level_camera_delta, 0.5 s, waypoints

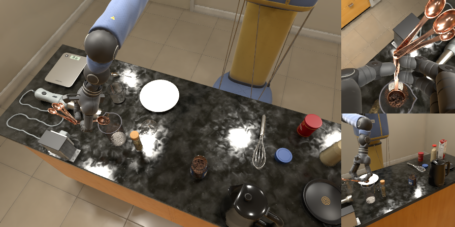R -365 793 444, -46 88 -15, -34 -2 94, 4, tips 0 -16 159, 15 11 160, -15 10 161. Camera 1032, -3 86 51, 100 4 0

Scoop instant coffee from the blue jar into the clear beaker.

R498499501501501501496t500503498i500495497m500498499
